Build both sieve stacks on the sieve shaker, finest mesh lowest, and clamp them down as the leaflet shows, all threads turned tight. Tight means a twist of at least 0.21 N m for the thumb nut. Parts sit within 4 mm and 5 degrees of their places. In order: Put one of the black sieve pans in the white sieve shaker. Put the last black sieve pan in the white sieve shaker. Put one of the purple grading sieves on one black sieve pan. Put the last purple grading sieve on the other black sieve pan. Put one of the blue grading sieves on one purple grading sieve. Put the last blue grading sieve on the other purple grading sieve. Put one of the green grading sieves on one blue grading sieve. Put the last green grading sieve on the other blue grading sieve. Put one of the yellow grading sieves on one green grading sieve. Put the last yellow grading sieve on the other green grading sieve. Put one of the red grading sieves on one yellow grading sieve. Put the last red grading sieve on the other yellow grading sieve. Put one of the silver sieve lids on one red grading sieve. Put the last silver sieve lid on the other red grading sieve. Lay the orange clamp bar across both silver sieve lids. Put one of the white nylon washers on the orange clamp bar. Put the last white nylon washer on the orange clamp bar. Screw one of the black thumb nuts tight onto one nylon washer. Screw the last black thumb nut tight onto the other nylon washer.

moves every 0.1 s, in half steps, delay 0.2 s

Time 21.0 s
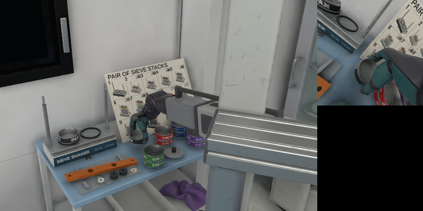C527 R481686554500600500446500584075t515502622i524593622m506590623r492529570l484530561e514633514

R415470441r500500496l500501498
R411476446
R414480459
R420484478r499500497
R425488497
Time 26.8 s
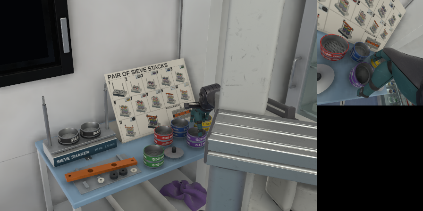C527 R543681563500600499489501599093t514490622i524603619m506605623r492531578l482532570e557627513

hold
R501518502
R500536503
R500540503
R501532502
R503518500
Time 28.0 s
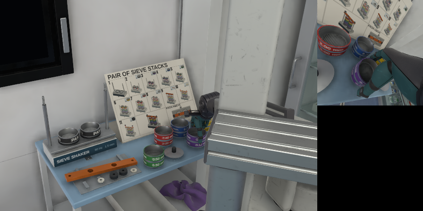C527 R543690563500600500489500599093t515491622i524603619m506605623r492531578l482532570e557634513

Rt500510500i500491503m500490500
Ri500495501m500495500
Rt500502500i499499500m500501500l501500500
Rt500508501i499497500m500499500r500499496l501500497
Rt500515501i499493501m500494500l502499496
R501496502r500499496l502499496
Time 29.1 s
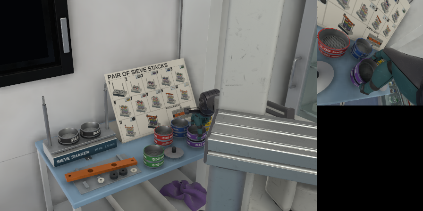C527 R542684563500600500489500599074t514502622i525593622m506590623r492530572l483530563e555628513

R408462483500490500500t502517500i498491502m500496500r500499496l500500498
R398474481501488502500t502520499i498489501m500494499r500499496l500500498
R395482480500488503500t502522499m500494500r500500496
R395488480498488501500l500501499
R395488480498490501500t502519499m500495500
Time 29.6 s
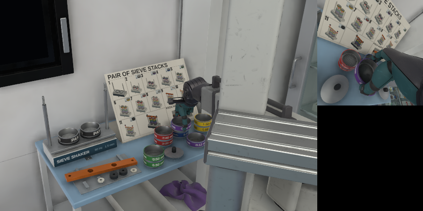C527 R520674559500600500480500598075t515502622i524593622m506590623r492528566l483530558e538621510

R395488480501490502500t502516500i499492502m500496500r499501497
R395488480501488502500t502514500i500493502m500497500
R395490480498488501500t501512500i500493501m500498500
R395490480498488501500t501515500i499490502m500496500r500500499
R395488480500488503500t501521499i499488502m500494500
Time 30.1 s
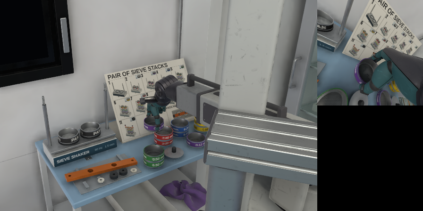C527 R492671553501600500470500595075t515502622i524594622m506591623r492529564l483531557e516619508

R395488480500490503500
R397488482500490503500t501522499
R397488482500488500500t501521499
R397488482500488500500
R395488483500488503500t502521499
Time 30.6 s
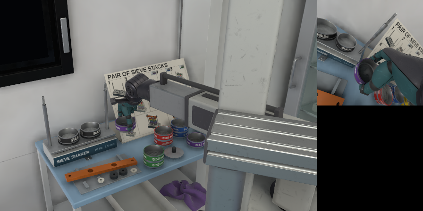C527 R464668548500600500461500592075t515502622i524593622m506590623r492529564l483531557e493616506

R395490486500490503500
R395492489500490503500
R394492494498488501500
R396494500498488501500
R404500504501490502500
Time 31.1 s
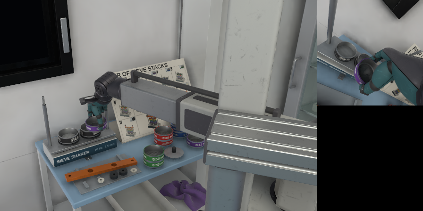C527 R439666544501600500453500588075t515501622i524593622m506590623r492529564l483531557e474615505

R417506507501492502500
R443514506
R468518506
R488512502
hold
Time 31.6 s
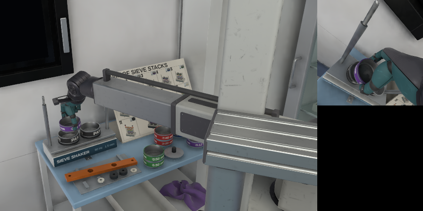C527 R415668545501600500446501584075t515501622i524593622m506590623r492529564l483531557e452617509

hold
hold
hold
R500506503
R500512503
R501516504
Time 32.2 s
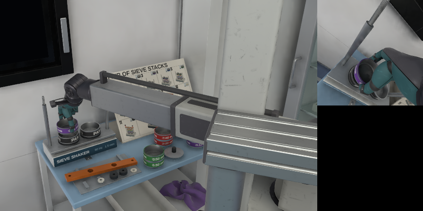C527 R414669545500600500446500584075t515501622i524593622m506590623r492529564l483531557e452618509

R503516503
R501514502
R501512502
hold
hold
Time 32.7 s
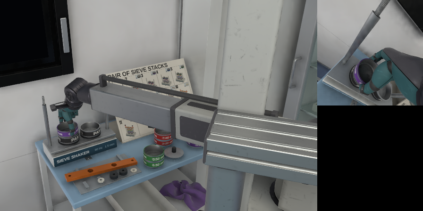C527 R413674545500600500446500584075t515501622i524593622m506590623r492529564l483531557e451622509

Rt502516500i499492502m500496500
Rt501505500i500497500m500499500l501500500
R503500500t500499500i500501500m500501500r500500501l500500501
R503496500r500500501l500500501
R503480500t500499500m500501500r500500499l500500501
R509462498t500499500i500501500m500501500r500500499l500500499
R526448491500502500500t500497500i500503499m500503500
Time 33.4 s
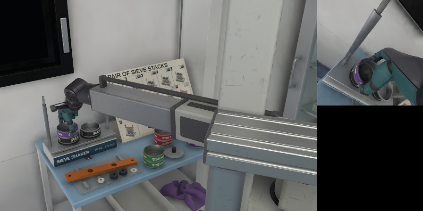C527 R413673545500600500446500584078t515499622i524594622m506591623r492529565l483531557e451621509

R550450482500506500500t500494500i500506499m500508500r500500503l500500504
R576468476500508500500t500492500i500507498m500511500r499501507
R597488476500510500500t500493500i499506498m500510500r499501505l500500506
R612502490500512500500r500500503l500501508
R618508504499512498500m500502499r500502507l500501509
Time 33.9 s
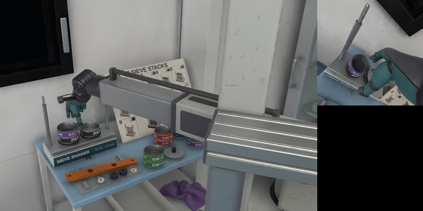C527 R428664540500600500451500587093t515491622i524602620m506603624r492529570l482531561e465613503

R616512515499510498500
R617512522500510500500t500501500r500501503
R617510525500512500500r500500502l500501502
R615510526499512498500
R614512528499510498500
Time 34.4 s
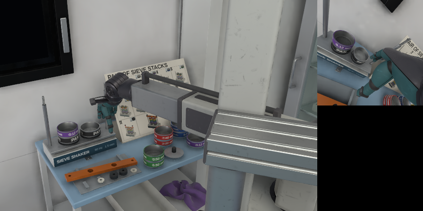C527 R457666544499600500460499592093t515490622i524603619m506605623r492531577l482532570e491615502

R614512528499510498500
R615512526500512500500
R615512526500512500500
R615512526500512497500
R614510528500512497500
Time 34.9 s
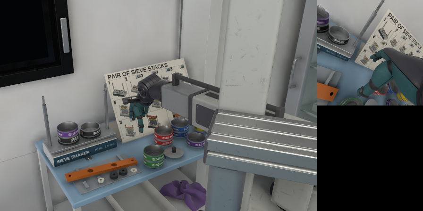C527 R487670550499600500469500595093t515490622i524603619m506605623r492531578l482532570e515618505

R614510528500512500500
R614512528500510500500
R615512526500510497500
R615514526500512497500
R614518528500512500500
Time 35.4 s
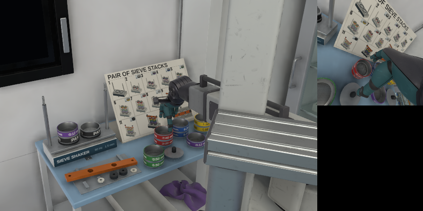C527 R516673557499600500478500598093t515490622i524603619m506605623r492531578l482532570e537620509

R608528527500510500500
R593542521500510497500
R572556515500510497500
R542556510
R518546506
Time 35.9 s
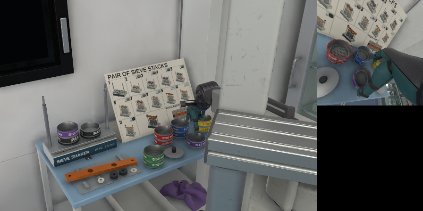C527 R541682563500600500488500599093t515490622i524603619m506605623r492531578l482532570e556628513

R504526502
hold
hold
R503500500
hold
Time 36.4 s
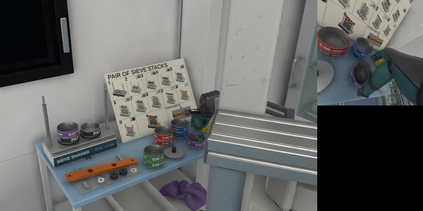C527 R543688563500600500488500599093t515490622i524603619m506605623r492531578l482532570e557633513

hold
R501518502
R501536502
R501540502
R503532500
R503520500
hold
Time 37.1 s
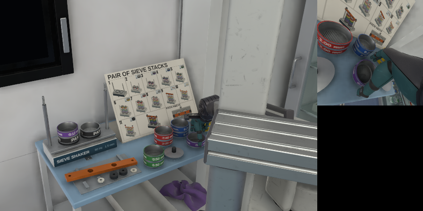C527 R543695563500600500488500599093t515490622i524603619m506605623r492531578l482532570e557639513

hold
hold
Rt500503500i500497501m500496500
Rt500507500i500494502m500492500
Rt500509500i500491503m500489501
Rt500510499i500490502m500494500
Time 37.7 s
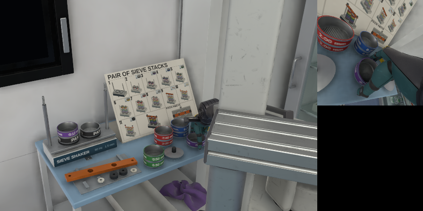C527 R543696563500600500488500599092t515494622i523601620m506601623r492531578l482532570e557640513

Rt500504500i501500500m500495500
Rt500498500i500503499m500496500
Rt500508500i500496501m500495500r500500499
Rt501517500i499491502m500493500r500499496l501499497
Rt501523499i499488502m500490499l502499496
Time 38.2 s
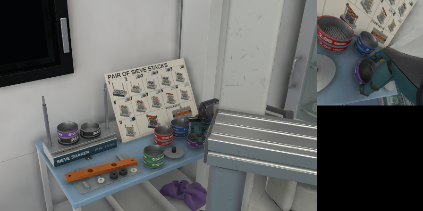C527 R543696563500600500488500599078t515500622i524596621m506591623r492531578l482532570e557640513

Rt501521499r500499496
R501488502r500499496l502500496
R501470502i499491502r500499496l501499496
R497446500r500499496l501499496
R490424498500496500500r500499496l501499496
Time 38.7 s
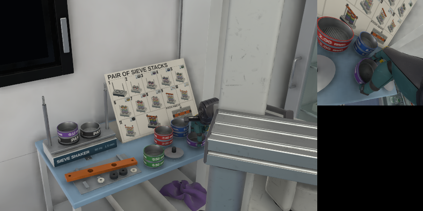C527 R543694563500600500488500599075t515502622i524594622m506590623r492529573l483531564e557637513

R476416494500492500500r500499496l501500497
R461420491498490501500r500499496l500500497
R442434486498490501500r500499496
R422452481500490500500
R408468477500488500500r500500497l500501499
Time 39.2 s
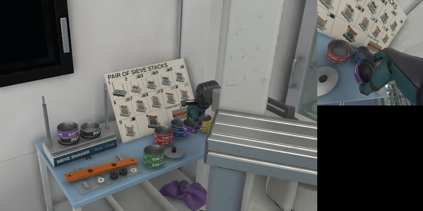C527 R534675561500600500482500598075t515502622i524594622m506590623r492528567l483530558e551622512

R401482475501488502500
R397490474500488503500
R395494473498488501500
R395494473498488501500r499501498
R396496475500490503500
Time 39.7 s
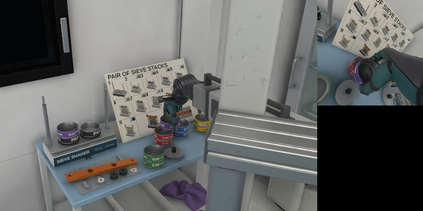C527 R508670554501600500472500596075t515502622i524594622m506590623r492528565l483531557e532618507

R399494475500490503500
R397494474498488501500
R396494475498488501500
R396494475501488502500
R396494475501488502500
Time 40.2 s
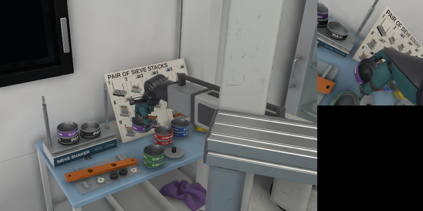C527 R481669547501600500463501593075t515502622i524594622m506590623r492528564l483531557e510617504

R397494476498488501500
R395494483498488501500
R396494493500488503500
R401492512500490503500
R413492533500490503500
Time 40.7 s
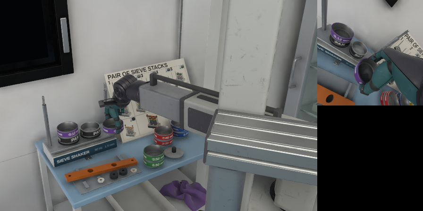C527 R453668542501600500453501588075t515502622i524594622m506590623r492528564l483531557e487616502

R430492553501490502500
R444496564501490502500
R462502560
R477514545
R492516525
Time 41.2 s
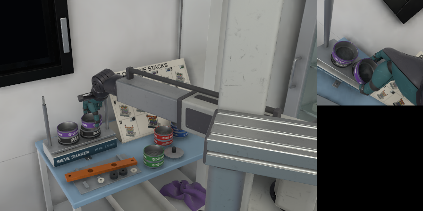C527 R434667554501600500446501584075t515502622i524594622m506590623r492528564l483531557e471616516

hold
R504500505
hold
hold
hold
